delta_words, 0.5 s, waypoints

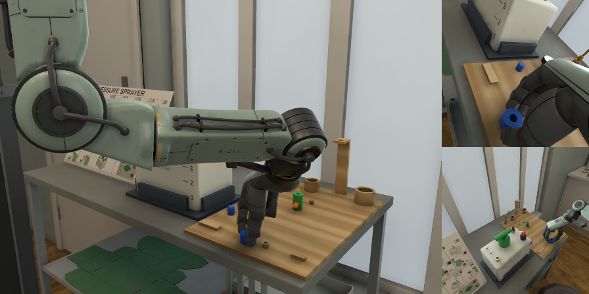R 55 353 702, -17 98 -1, -6 0 100, 26, tips 20 34 149, 31 79 150, 8 79 150, -13 49 72. Base. Camera 385, 0 24 97, 100 1 0

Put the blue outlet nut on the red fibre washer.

R left 9 up 64 away 31 ccw 4 close 16t501514496i499494498m499492497r500502496 B500500500
